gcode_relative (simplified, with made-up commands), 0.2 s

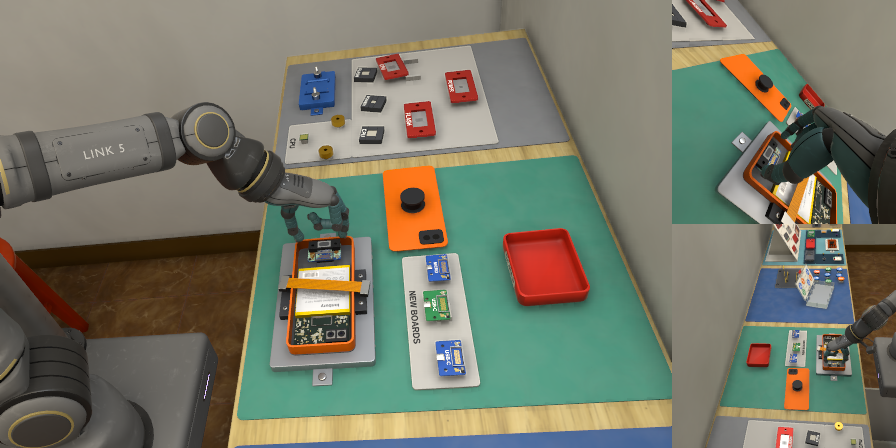R 379 215 54, 0 1 -100, 100 1 0, 30, tips 12 10 104, 12 69 106, 6 36 62. Camera 493 -332 611, -12 70 -70, 99 3 -14

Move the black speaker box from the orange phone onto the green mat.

G91 G1 X-0.4 Y0.4 Z-4.4
